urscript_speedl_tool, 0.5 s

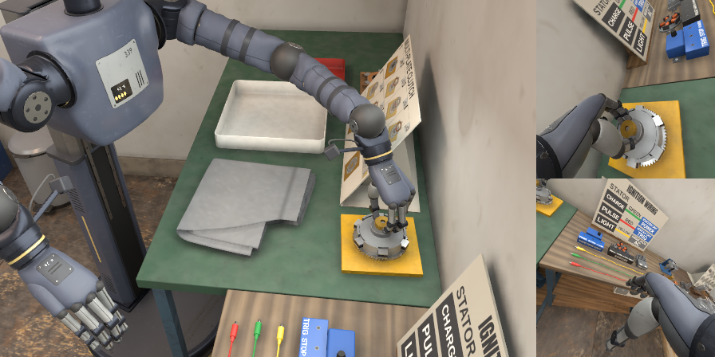R -298 653 443, 0 100 0, 87 0 -49, 96, tips 15 -12 123, 21 106 124, 4 106 125, -13 107 122, -28 104 102. L 220 774 743, 0 100 0, -49 0 87, 26, tips 15 -25 124, 23 -66 125, 6 -67 125, -10 -40 63, -21 -39 57. Camera 1705, -2 65 76, 100 4 0

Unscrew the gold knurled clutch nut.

speedl(in_tool([0.000, 0.000, 0.000, 0.00, 0.00, 0.00]), a=5) # right
rq_move(0) # right
set_thumb([0.000, 0.000, 0.000]) # right
set_index([0.000, 0.000, 0.000]) # right
set_middle([0.000, 0.000, 0.000]) # right
set_ring([0.000, 0.000, 0.000]) # right
set_little([0.000, 0.000, 0.000]) # right
speedl(in_tool([0.000, -0.001, 0.001, 0.00, -0.01, -1.60]), a=5) # left
rq_move(226) # left
set_thumb([0.003, -0.016, -0.007]) # left
set_index([-0.001, 0.010, -0.003]) # left
set_middle([0.000, 0.009, -0.004]) # left
set_ring([0.000, 0.000, -0.009]) # left
set_little([-0.001, -0.002, -0.008]) # left
